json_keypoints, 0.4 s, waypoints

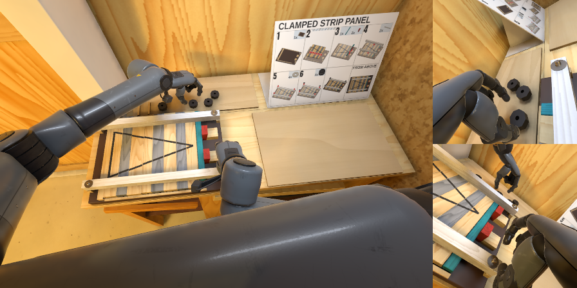R 323 -80 104, 0 1 -100, 99 -13 0, 19, tips 17 22 108, 26 71 109, 6 43 74, -13 40 66. L 634 -28 64, 3 -13 -99, -49 86 -13, 27, tips 17 -16 124, 26 -76 125, 6 -44 75, -13 -40 66. Base. Head -12 63. Camera 113 -15 679, 44 -9 -89, -21 -98 0
{"right": {"points": [323.0, -81.1, 224.4, 304.0, -77.0, 104.4, 342.6, -82.2, 104.5], "thumb": [17.1, 21.8, 107.7], "index": [26.2, 71.3, 109.2], "middle": [5.6, 43.3, 74.4], "ring": [-13.1, 40.2, 66.3]}, "left": {"points": [630.9, -11.9, 182.8, 622.5, -7.2, 60.8, 645.9, -47.9, 66.8], "thumb": [17.1, -16.0, 124.0], "index": [26.2, -76.1, 124.7], "middle": [5.6, -43.6, 75.1], "ring": [-13.1, -40.1, 66.5]}, "base": [0.0, 0.0, 0.000], "head": [-0.209, 1.102]}

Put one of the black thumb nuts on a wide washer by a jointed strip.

{"right": {"points": [321.9, -79.8, 224.8, 302.9, -75.8, 104.7, 341.6, -81.0, 104.8], "thumb": [17.2, 21.8, 107.7], "index": [25.7, 70.6, 109.1], "middle": [5.6, 43.7, 74.1], "ring": [-13.2, 40.2, 66.3]}, "left": {"points": [628.4, -9.6, 149.4, 620.5, -5.7, 27.4, 644.7, -45.5, 33.6], "thumb": [17.1, -17.5, 123.6], "index": [26.2, -75.2, 124.7], "middle": [5.6, -43.6, 74.9], "ring": [-13.1, -40.1, 66.6]}, "head": [-0.211, 1.099]}
